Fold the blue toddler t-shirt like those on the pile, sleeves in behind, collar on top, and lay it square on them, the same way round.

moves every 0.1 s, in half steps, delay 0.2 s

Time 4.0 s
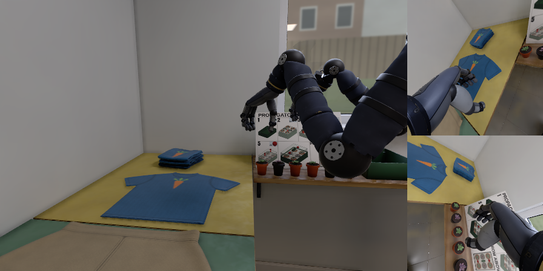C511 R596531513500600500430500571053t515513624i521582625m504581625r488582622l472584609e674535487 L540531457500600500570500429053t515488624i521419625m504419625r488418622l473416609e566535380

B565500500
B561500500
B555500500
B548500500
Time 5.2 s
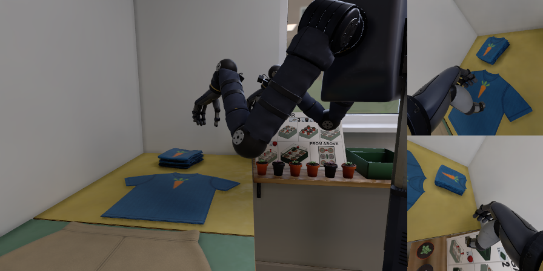C511 R560531549500600500429500570053t515513624i521582625m504581625r488582622l472584609e637535524 L504531493500600500571500429053t515488624i521419625m504419625r488418622l473416609e531535416

R492502503 B521501546
R490504502 B526502556
R494502499 L494502499 B530502564
L500500496500498500500 B533502569
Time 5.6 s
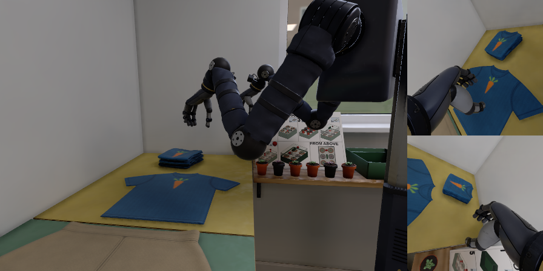C511 R538531545500600500420500561053t515513624i521582625m504581625r488582622l472584609e618535530 L491531482500600500579500439053t515488624i521419625m504419625r488418622l473416609e527535409

B534502573
L500500500 B535503575
L498500499 B534503573
R499500497 B532502566
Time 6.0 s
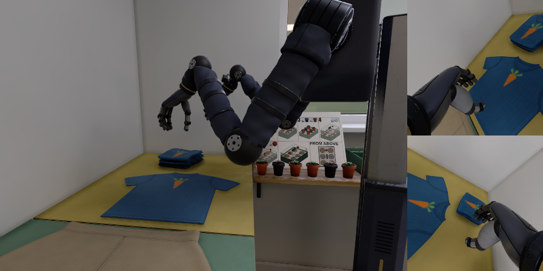C511 R503531532500600500409500542053t515513624i521582625m504581625r488582622l472584609e585535535 L471531460500600500591500459053t515488624i521419625m504419625r488418622l473416609e522535397

B528502558
B524502551
B519501540
R504498502 L504498502 B512501526
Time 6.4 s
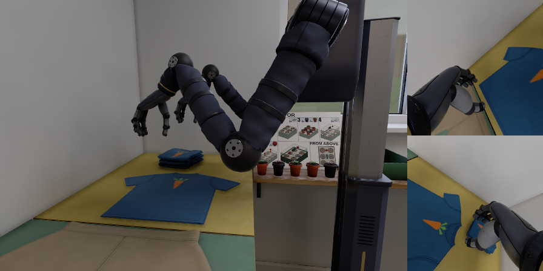C511 R476531516500600500403500524053t515513624i521582625m504581625r488582622l472584609e556535534 L458531439500600500597500476053t515488624i521419625m504419625r488418622l473416609e520535386

B506501513
R506498505 L505498504500502500500
hold
hold
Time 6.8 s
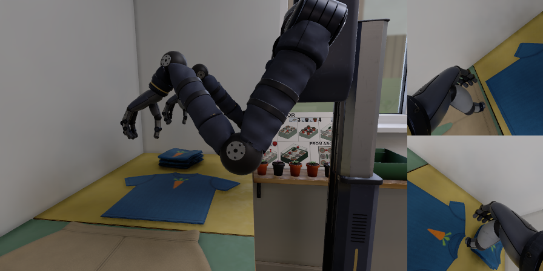C511 R470531511500600500402500519053t515513624i521582625m504581625r488582622l472584609e549535533 L455532434500600500598500481053t515488624i521419625m504419625r488418622l473416609e520535384

L498500499
hold
hold
hold
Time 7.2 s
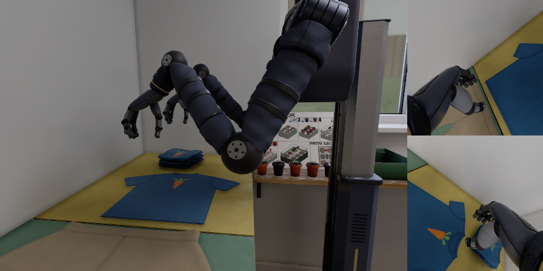C511 R470531511500600500402500519053t515513624i521582625m504581625r488582622l472584609e549535533 L455531434500600500598500480053t515488624i521419625m504419625r488418622l473416609e520535384

R498506505 L497506501 B500500500
R491514509 L489516499
R483524512 L483526499
R480532515 L478532499
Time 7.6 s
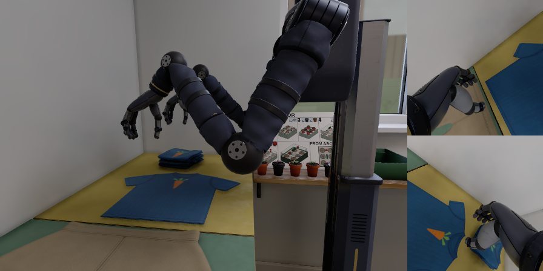C511 R470533512500600500402500519053t515513624i521582625m504581625r488582622l472584609e550535533 L454533434500600500598500480053t515488624i521419625m504419625r488418622l473416609e520536384

R476544520 L473542501
R474550523 L469550501
R474552523 L470554499
R473554521 L470556499
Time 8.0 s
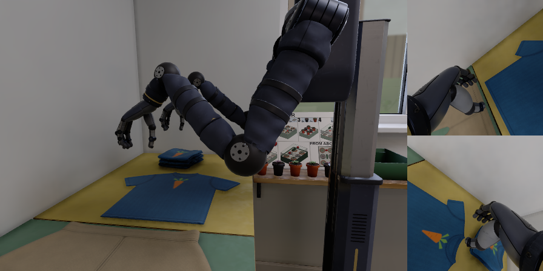C511 R464542516500600500402500519053t515513624i521582625m504581625r488582622l472584609e552536534 L448542434501600500598499480054t515488624i521419625m504419625r488418622l473416609e522536383

R474556519 L472556498
R476556518 L476556500
R479556517 L478556501501498503500
R482556516499498502500 L478556501
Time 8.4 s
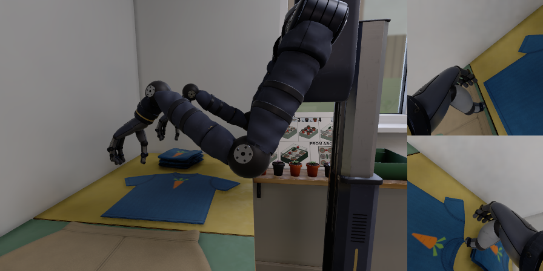C511 R459554520501600500402501519053t515513624i521582625m504581625r488582622l472584609e554537535 L442554433501600500598499480054t515488624i521419625m504419625r488418622l472416609e524538383

R483558514 L479556502
R483558512 L484556501
R487558509 L486558502
R489558506502500501500 L487558500
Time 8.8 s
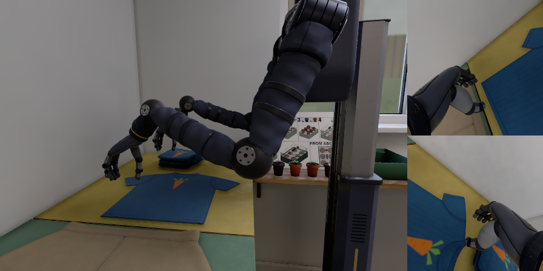C511 R455566524500600499402500518053t515513624i521582625m504581625r488582622l472584609e555538534 L438566434500600500598500481054t515488624i521419625m504419625r488418622l472416609e526538384

R491558505 L488558501
R491560505 L491558500500498500500
R492560503 L493560501
R493558501 L495558502
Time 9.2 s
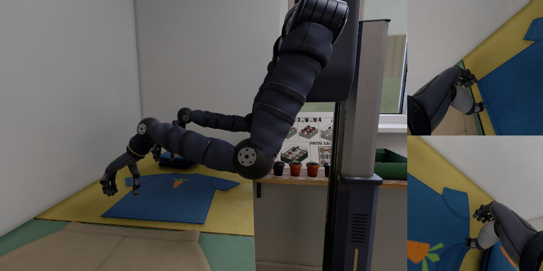C511 R452579525500600500402500518053t515513624i521582625m504581625r488582622l472584609e555538532 L435579434500600500598500481054t515488624i521419625m504419625r488418622l473416609e527539386

R496552500 L497550503
R497544501 L497542501
R498532499 L498532499
R498522499 L498522499
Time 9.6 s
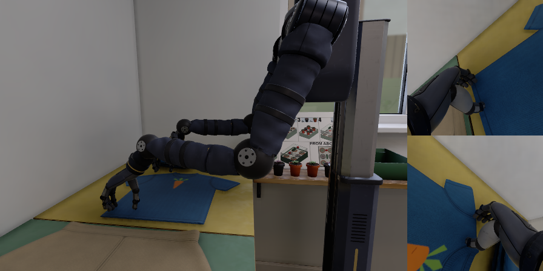C511 R451591525500600500402500518053t515513624i521582625m504581625r488582622l472584609e555539530 L434591434500600500598500482054t515488624i521419625m504419625r488418622l472416609e527540388

R500510500 L500510500
Rm500501500
hold
Lm500499500
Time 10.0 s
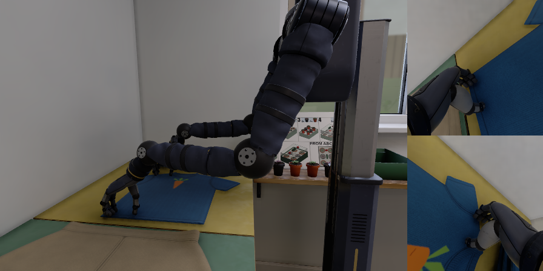C511 R451593525500600500402499518054t515512624i521581625m504581625r488582622l472584609e555539529 L434593434500600500598500482054t515488624i521419625m504419625r488418622l473416609e527540389

Li500499501m500499501
R500506500 L500506500m500498501
R500508500 L500508500
hold
Rt500500501
R500510500
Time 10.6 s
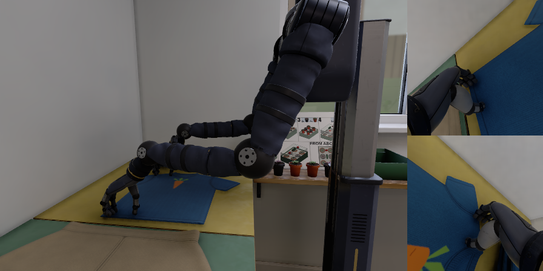C511 R451593525499600500402499518054t515512624i521581625m504581625r488582622l472584609e555539529 L434593434499600500598501482054t515488624i521419626m504419625r488418622l473416609e527540389

hold
Rt500501500 L500510500
Lt500499500
Li500498499m500497500
hold
L500508500m500497501
hold
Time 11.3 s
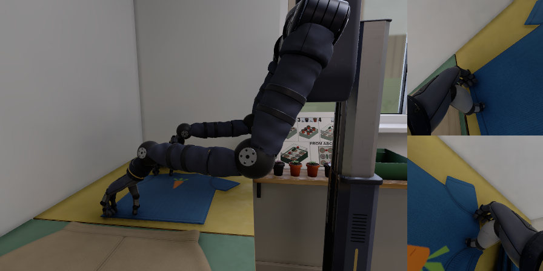C511 R451593525500600500402500518054t515512625i521581625m504581625r488582622l472584609e554539529 L434593434499600500598501482054t515488624i521418625m504419625r488418622l473416609e527540389

hold
Rt500505500i500495500m500495500r500495500l500496500 Lt500495500i500505500m500504500r500505500l500504500
Lm500505500
Ri500495500m500495500r500495500l500496500 L500510500i500505500r500505500l500504500
Rl500497500 Lt500499500i500500501m500500501r500504500l500504500
Lt501486499i500506500m500503500r500504500l500504500
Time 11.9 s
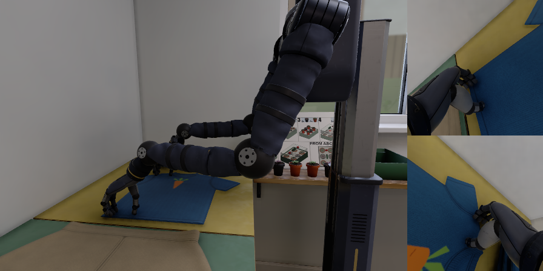C511 R451593525500600500402500518050t515512625i521578625m504577625r488578622l472580609e554539529 L434593434499600500598501482050t515486624i521422625m504421625r488422622l472420609e527540389

Rt500501500i500499500r500499500l500498500 Lt502474495i500512498m500506499
Rt501513498i500494499m500497499r500495500l500495500 Lt503468492i500516497m500509498r500502500l500503500
Rt502525496i500488498m500494499 Lt502480495m500509499r500505500l500505500
Rt503530493i500485497m500492498r500496500l500496500 Lt500497500i500505500r500507500l500507500
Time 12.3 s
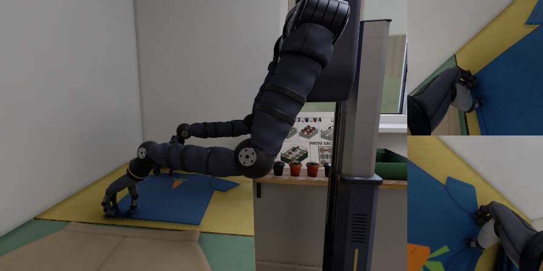C511 R451593525500600500402500518049t514512625i521577625m504576625r488576622l472577609e554539529 L434593434499600500598501482027t516470622i521430624m504425625r488426622l472424609e527540389

Rt502521495i500488498m500493499r500495500l500495500 L503506499t499507504i500501501m500504501r500508500l500507500
Rt501516495i500488498m500491499r500493500l500493500 Lt499508503i500500501r500506500l500506500
R503508499t500506499i500492499r500493500l500493500 L503508499t499506503m500503501r500505500l500505500
Rt500500501i500495500r500494500l500494500 Lt499506502i500499501
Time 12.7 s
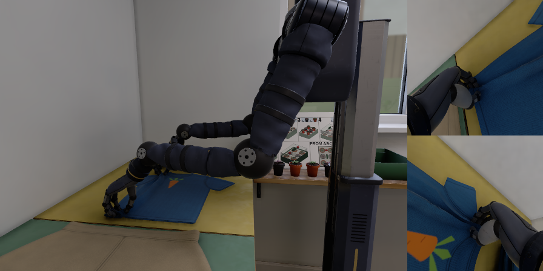C511 R451594525499600500402499518007t517541619i521562623m504566623r488568622l472570609e554539529 L434593434499600500598501482013t516463621i521437624m504432624r488435622l472433609e527540389

R504510500t499496503i500498501m500497501r500494500l500494500 L505510498i500498501l500502500
Rt499493503i500499501m500498501 Lt499505501i500499501r500502500l500502500
Rt499493503i500500501r500496500l500496500
Rt499494503m500499501r500497500l500497500 L503510499t499505501
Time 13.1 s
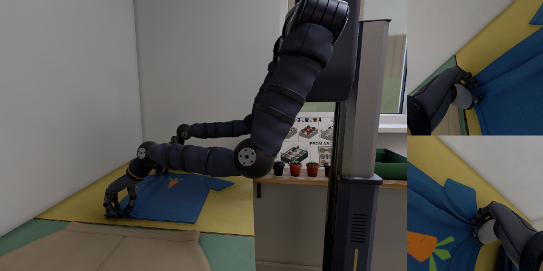C511 R450593525499600500402499518005t516540621i521559624m504561624r488560622l472562609e555539529 L434593434499600500598501482015t516465623i521437625m504434625r488438622l472436609e527540389

Rt499494502r500497500 Li500498500
Ri500501501l501498500 Lt500505501
Rm500499500r500498500
Rt499495501
Rl500499500
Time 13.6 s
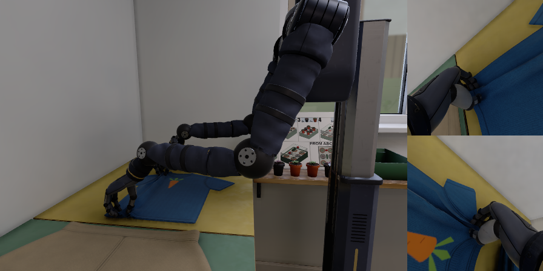C511 R451593525499600500402498518010t516535623i521559625m504560625r488556622l473558609e555539529 L434593434499600500598501482017t516468623i521436624m504434625r488439622l472437609e527540389

Rt500495501
Li500499501
Ri500502501r500501500l500501500 Lt500498500i500502500m500502500
Ri500503501m500502501r500504500l500505500 Lt501490498i500506499m500504499
Rt499497502i500504501m500503501r500507500l500506500 Lt502483494i500509497m500506498
Rr500507500l500507500 Lt501486496m500505499r500501500l500501500
Ri500504501 Lt500494498i500504499r500502500l500502500
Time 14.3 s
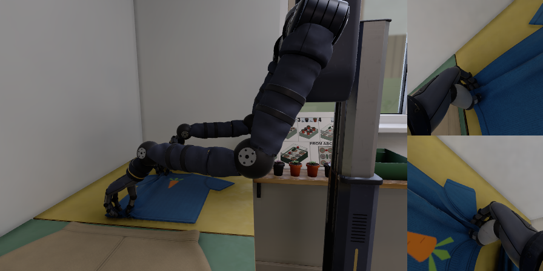C511 R451593525499600500402499518012t516533623i521560625m504561625r488559622l473561609e555539529 L434593434499600500598501482006t516460621i521441624m504437624r488439622l472437609e527540389

Rt499496501i500505501m500503500 L503508499t500500501i500502500
Rt499495501 L503510499t499502501i500501500r500502500l500502500
Rt499494501i501505501 Lt499505502i500500501m500500501
R502512501t499493502 Lt499506502i500499501l501502500
Ri501505501 Lt499507502i500498501r500501500
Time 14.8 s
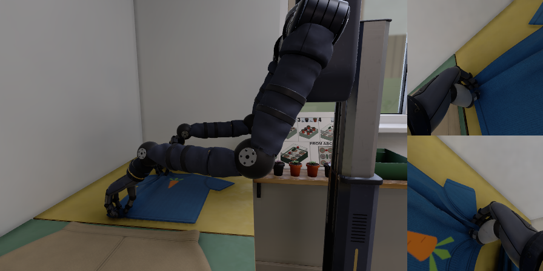C511 R451593525499600500402499518014t515534624i521562625m504564625r488564622l472566609e555539529 L434593434499600500598501482002t516458621i521442624m504439624r488442622l472440609e527540389

Rt499492502 Lt499506502
R504514502t499498501i500500501m500498500r500496500l500497500 Lt500504502i500498501r500501500
Rt500502500i500496500m500495500r500495500l500495500 Lt500497499i500502499m500501500
Ri500495500 L503510499t501487496i499507498m500504499
